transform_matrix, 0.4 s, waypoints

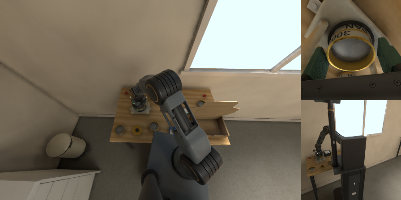R 378 355 72, 0 0 -100, 90 -44 0, 88. Base. Head 13 58. Camera 7 182 782, 52 12 -85, 23 -97 0
matrix: 0.445 0.896 -0.004 0.378 0.896 -0.445 -0.002 0.355 -0.003 -0.003 -1.000 0.072; gripper: 0.088
base: 0.000 0.000 0.000
head: 0.228 1.007

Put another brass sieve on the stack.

matrix: 0.440 0.898 -0.001 0.378 0.898 -0.440 -0.004 0.355 -0.004 0.001 -1.000 0.117
head: 0.220 1.006
